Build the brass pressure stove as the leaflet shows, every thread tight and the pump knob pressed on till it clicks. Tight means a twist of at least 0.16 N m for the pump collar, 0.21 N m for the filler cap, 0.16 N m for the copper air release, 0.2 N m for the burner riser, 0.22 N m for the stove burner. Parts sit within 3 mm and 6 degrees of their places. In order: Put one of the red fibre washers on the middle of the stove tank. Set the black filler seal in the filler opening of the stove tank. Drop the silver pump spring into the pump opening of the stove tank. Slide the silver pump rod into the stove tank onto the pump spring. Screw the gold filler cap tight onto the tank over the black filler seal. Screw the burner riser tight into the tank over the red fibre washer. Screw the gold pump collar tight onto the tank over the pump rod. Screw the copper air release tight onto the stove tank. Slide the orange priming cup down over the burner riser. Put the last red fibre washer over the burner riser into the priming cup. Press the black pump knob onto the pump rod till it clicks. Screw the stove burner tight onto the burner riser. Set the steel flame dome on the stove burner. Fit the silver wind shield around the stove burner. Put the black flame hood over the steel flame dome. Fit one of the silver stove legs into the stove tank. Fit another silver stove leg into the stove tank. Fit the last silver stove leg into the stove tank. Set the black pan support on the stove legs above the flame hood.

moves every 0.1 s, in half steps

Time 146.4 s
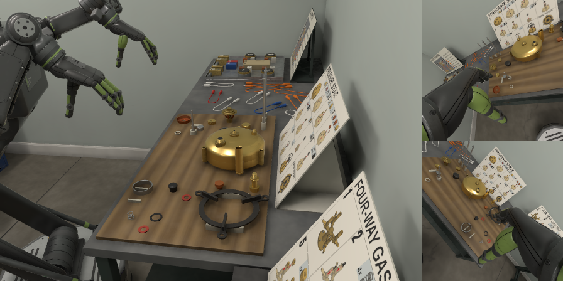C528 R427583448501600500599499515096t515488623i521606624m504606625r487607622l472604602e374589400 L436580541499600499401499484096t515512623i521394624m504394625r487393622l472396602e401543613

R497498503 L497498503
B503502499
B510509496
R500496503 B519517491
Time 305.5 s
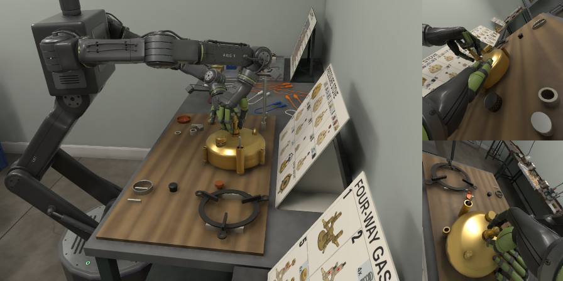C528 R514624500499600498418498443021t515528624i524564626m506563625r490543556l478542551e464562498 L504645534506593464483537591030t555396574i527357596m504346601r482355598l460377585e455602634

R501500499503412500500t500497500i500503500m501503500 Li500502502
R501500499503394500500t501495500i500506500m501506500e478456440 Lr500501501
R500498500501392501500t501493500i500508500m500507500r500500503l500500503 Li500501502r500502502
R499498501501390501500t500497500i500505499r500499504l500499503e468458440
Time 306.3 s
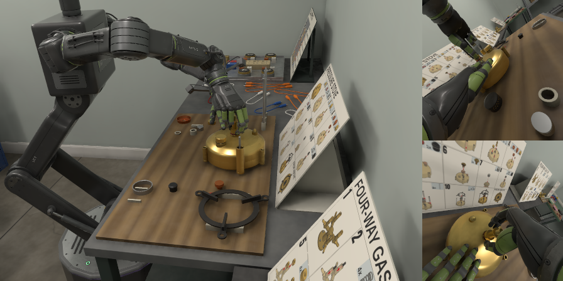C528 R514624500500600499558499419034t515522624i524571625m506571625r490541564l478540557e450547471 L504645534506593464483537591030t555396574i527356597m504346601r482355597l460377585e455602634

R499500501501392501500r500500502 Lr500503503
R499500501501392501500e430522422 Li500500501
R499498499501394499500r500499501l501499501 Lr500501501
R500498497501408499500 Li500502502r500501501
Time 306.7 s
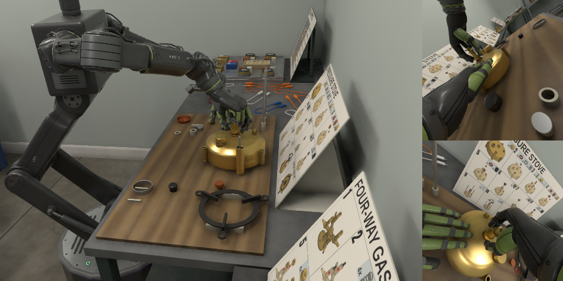C528 R513624500500600499599499484034t515522624i524571625m506571625r490541566l479539559e436550456 L504645534506593464483537591030t555396574i527356597m505346601r482355597l460377585e455602634

R500498500501420499500
R500500500501428501500 Li500501501
R501500499501434501500e487502491 Lm501529523
R503500500501438499500
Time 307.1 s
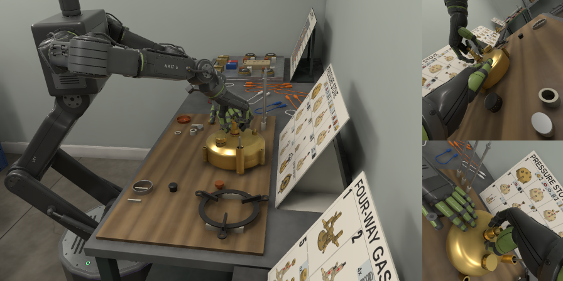C528 R513624500500600500593500535034t515522624i524571625m506571625r490540566l479539559e431552451 L504644533506593464483537591029t555396574i527357598m504346601r482355597l460377585e455602634

R503498500501440499500e500534494 Li500500499
R501498499500436500500e504554496 Li500500499
R500498500500430500500e511560502 Li500500499
R500498503500426500500e522560514 Li500500499e505492488
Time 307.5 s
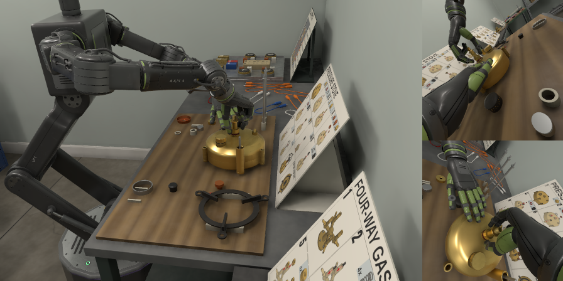C528 R513624499500600501566500575034t515522624i524571625m506571625r490540566l479539559e431561451 L504644533506593464483537591029t555396574i527357598m504346601r482355598l460377585e455602634

R500500503500416500500e536556529 Li500500498
R500500500500404500500 Li500499497
R500498503501418499500 Li501499496
R499498504501458499500 Li501498495
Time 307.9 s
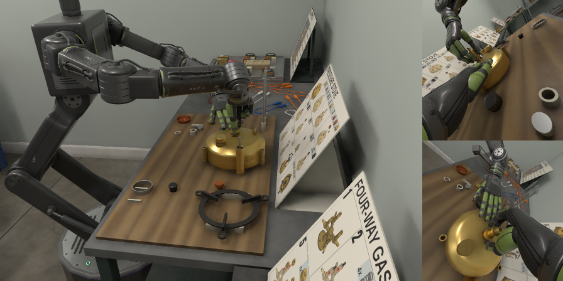C528 R513624499500600502516498599034t515522624i524571625m506571625r490540566l479539559e441570459 L504645534506593464483537591030t555396574i527356596m505346601r482355597l460377585e455602634

R499498501 Li501497494
Li499500500m500530523r500502502
Li499502503
hold
